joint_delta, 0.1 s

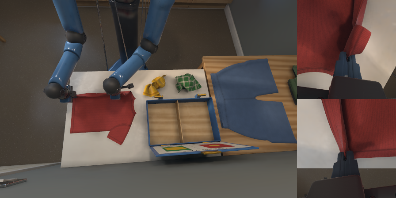R joints 4 6 90 -3 -110 -104, 425 -253 40, -23 -4 -97, 96 15 -23, 4. L joints -29 8 96 7 -113 -50, 392 18 80, -19 -2 -98, -97 -16 19, 4. Torso joints 729. Base. Camera 695 173 947, -32 4 -95, -10 99 7

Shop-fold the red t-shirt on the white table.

R494525463494486504498 L524535439513502478497
